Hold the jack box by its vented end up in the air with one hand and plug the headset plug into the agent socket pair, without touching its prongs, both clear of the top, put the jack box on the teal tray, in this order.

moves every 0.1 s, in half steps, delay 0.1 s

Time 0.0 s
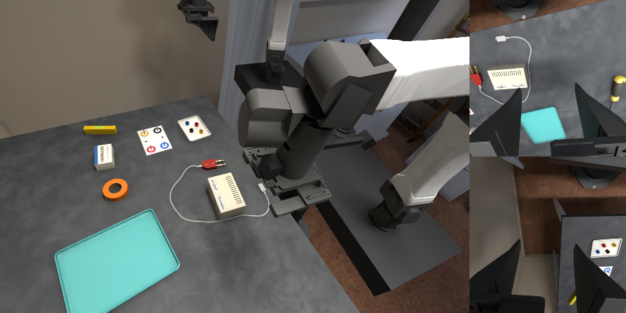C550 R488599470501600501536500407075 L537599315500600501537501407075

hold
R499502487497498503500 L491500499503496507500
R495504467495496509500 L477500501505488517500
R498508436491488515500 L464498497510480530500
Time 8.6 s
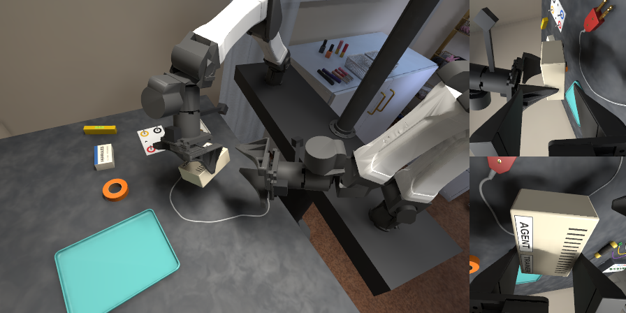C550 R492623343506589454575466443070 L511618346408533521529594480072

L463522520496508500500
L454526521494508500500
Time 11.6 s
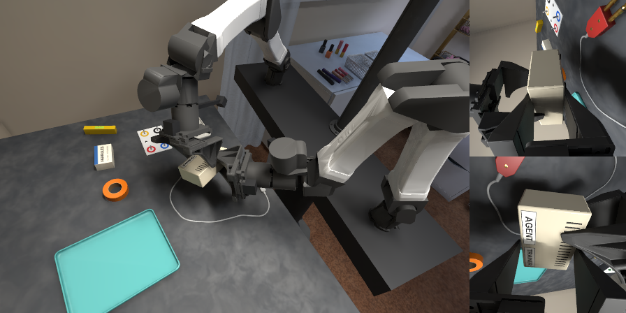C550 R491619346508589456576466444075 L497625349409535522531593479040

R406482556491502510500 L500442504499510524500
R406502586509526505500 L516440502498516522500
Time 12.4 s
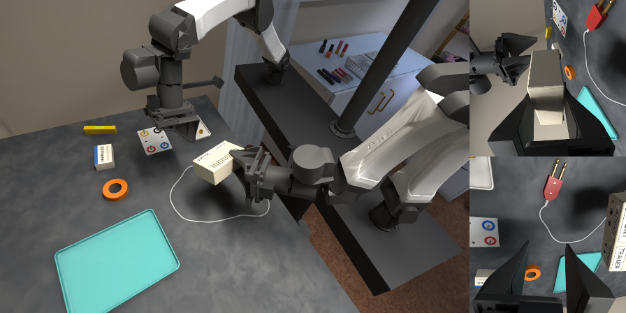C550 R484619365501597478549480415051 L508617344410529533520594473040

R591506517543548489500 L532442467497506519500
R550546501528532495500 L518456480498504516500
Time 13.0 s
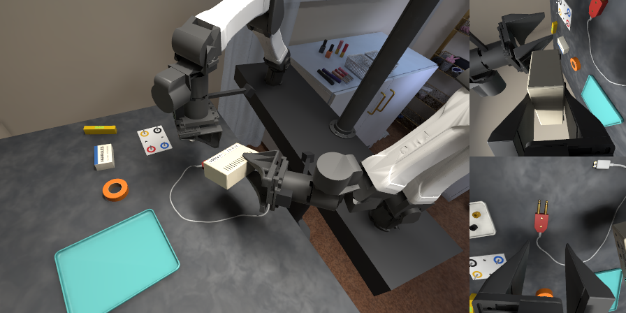C550 R498623365504600496530495405051 L513611339410525534515595472040

R504616505515500494500
R506590509513500495500
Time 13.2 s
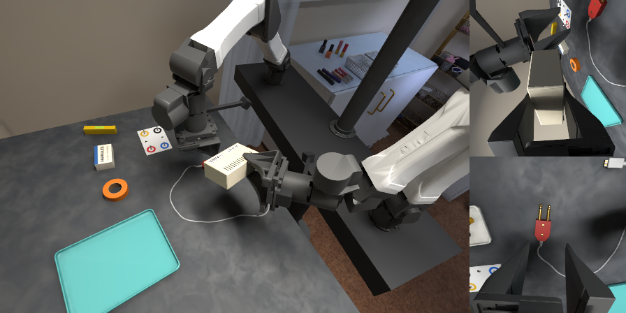C550 R499632366506600500530498405051 L514611339410525535516595472040

R506568510511500495500
R506548510509500496500
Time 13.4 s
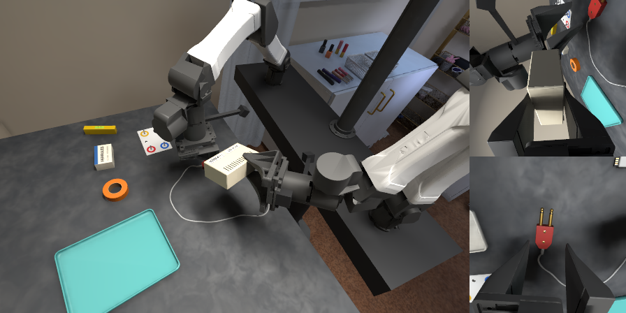C550 R499637366507600502530500405051 L514611339410525535516595472040

hold
hold
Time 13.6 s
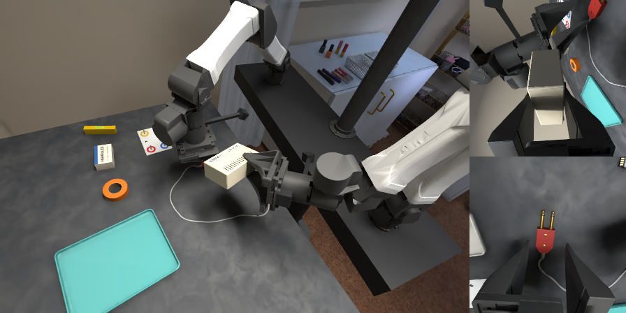C550 R499639366508600503530501405051 L514611339410525535516595472040

hold
R496526500501502497500
R487530495498504496500
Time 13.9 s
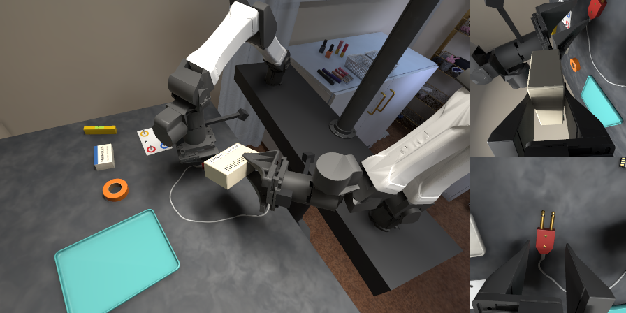C550 R499640366508600503530501405051 L514611339410525535516595472040

R483542494498506494500
R480552493498506494500
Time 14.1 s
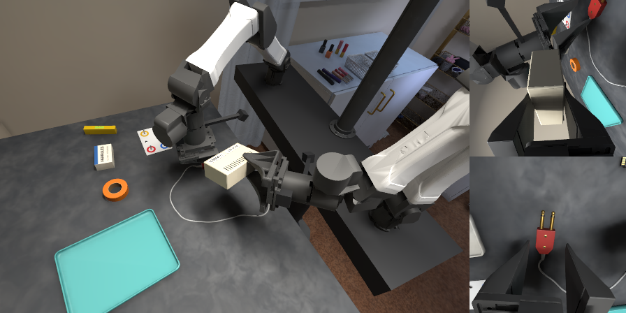C550 R499640367509600503529501404051 L514611339410525535516595472040

R481558497498506496500
R488560503500506496500
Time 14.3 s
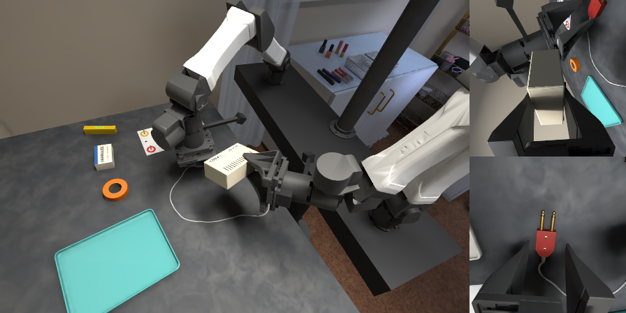C550 R498644367510599504528501404051 L514611339410525535516595472040

R497554503500504496500
R503552507502502495500
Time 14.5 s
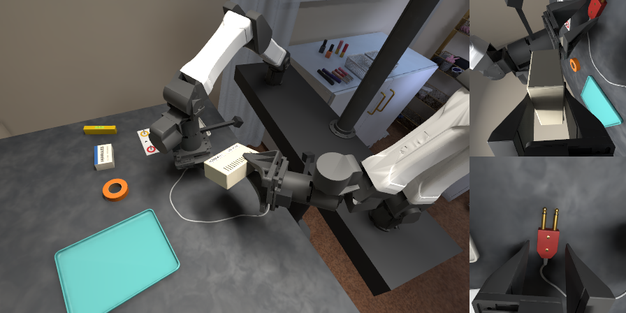C550 R497646367510599503527501404051 L514611339410525535516595472040

R509546511504502494500
R510542513506502493489
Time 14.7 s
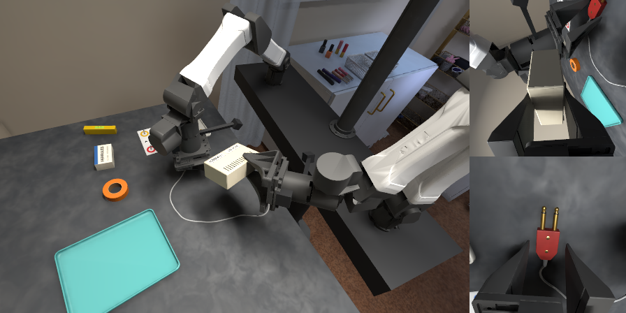C550 R497648366510599503527500404051 L514611339410525535516595472040

hold
R506528510504502494500
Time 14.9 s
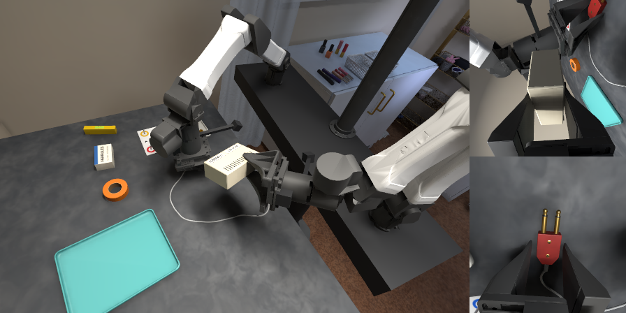C550 R497650367510599504527501404040 L514611339410525535516595472040

R507526508504502494481
hold
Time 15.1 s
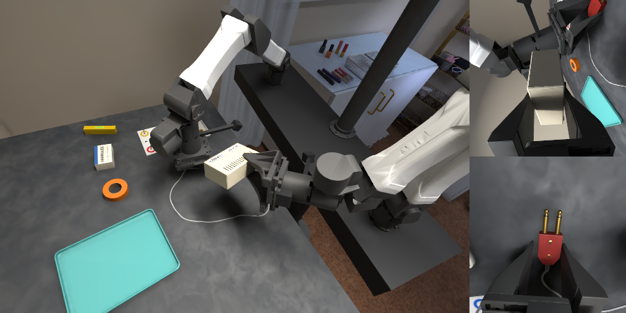C550 R497650367510599504527501404030 L514611339410525535516595472040

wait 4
R505496507502504495500 L481464501502496514500
R502466506500506496500 L467458503505492517500
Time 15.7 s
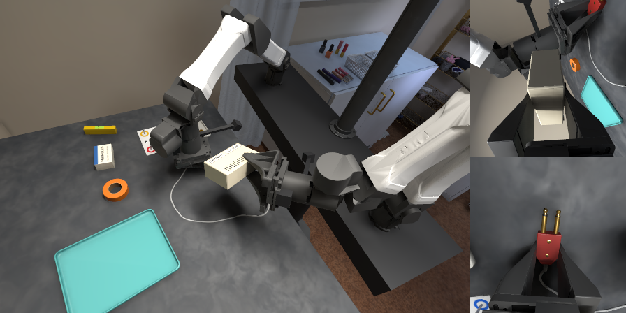C550 R497650367510599504527501404029 L514611339410525535516595472040

R501446502498512494500 L454456508506488519500
R501428497495518493500 L443456514508488520500
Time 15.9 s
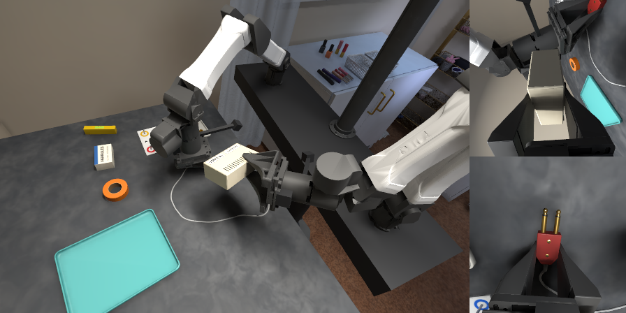C550 R497649368511599505527502404029 L513612339409526534516595472040

R494410485491532493500 L440452522
R487396473484546493500 L439446525
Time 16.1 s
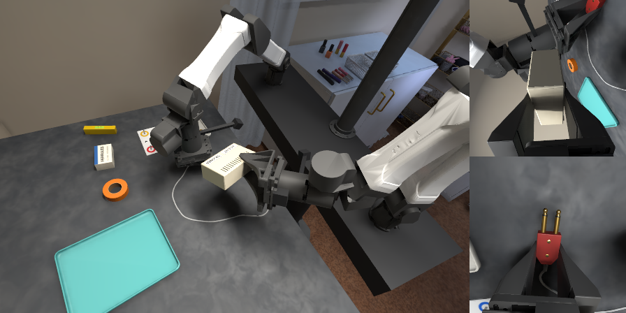C550 R498648369514599506524503403029 L511613341409527533519595474040

R479394463477562492500 L448444526505496524500
R474400463474574489500 L458448524503500523500
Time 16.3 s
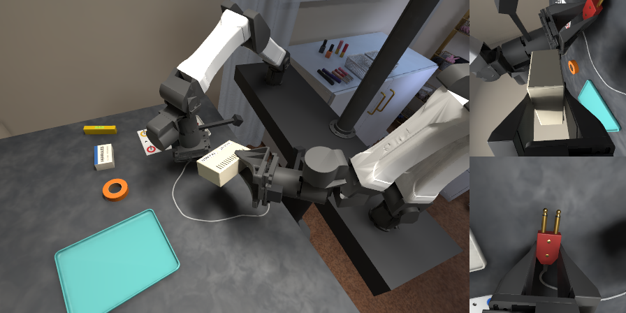C550 R497643368515599503515501401029 L509613343409526532518595475040

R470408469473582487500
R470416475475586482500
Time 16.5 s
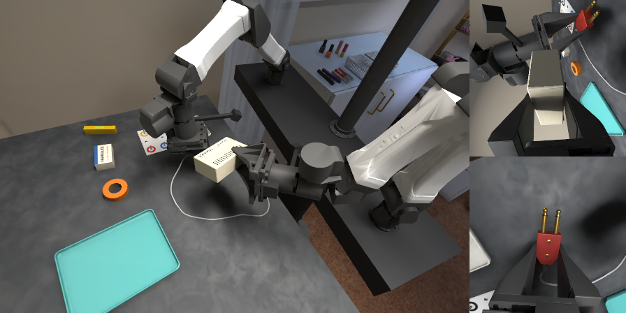C550 R495637366516599495500495400029 L507613345409525532518595475040

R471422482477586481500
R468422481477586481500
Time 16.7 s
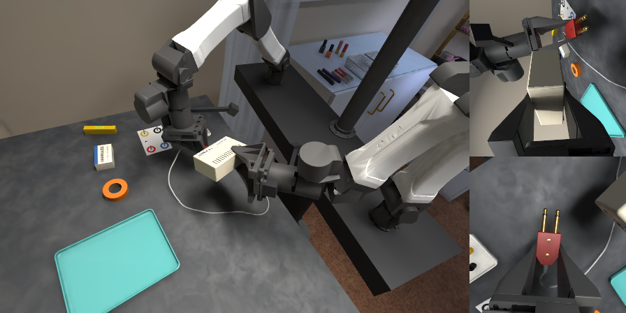C550 R493632366518598488480491402029 L507613345409526533518595475040

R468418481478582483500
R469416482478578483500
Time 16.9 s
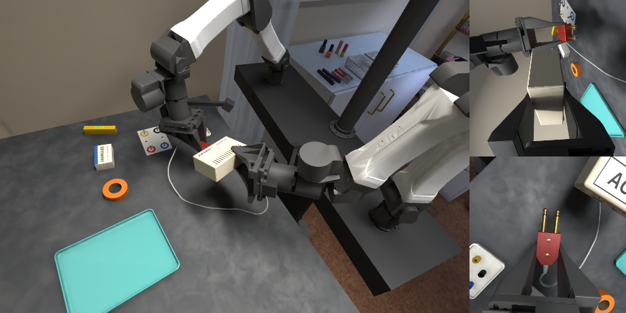C550 R491629366519596481462490408029 L507613345409526532518595475040

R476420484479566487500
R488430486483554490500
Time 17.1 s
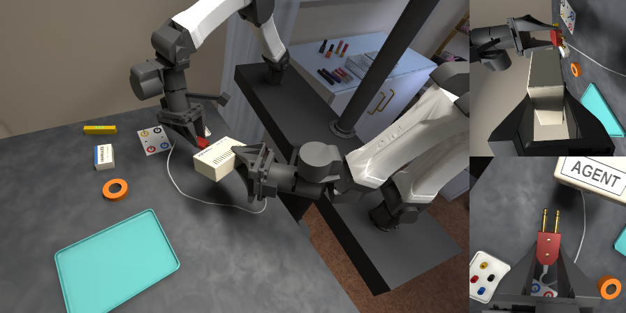C550 R489624365519595475446489417029 L507613345409526532518595475040

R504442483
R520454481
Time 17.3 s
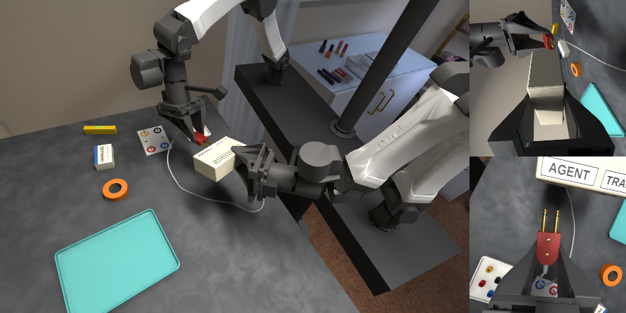C550 R488621365517594470436488424029 L507613345409526532518595475040

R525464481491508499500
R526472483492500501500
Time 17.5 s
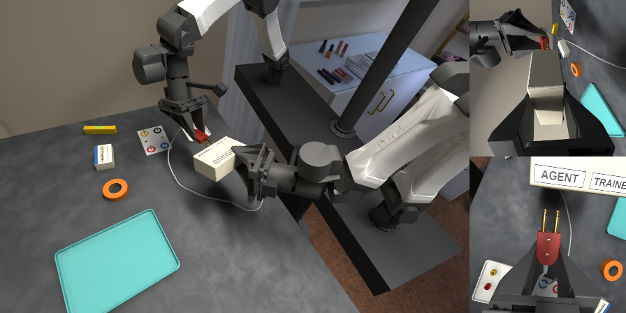C550 R489619365517593469432488428029 L507613345409526532518595475040

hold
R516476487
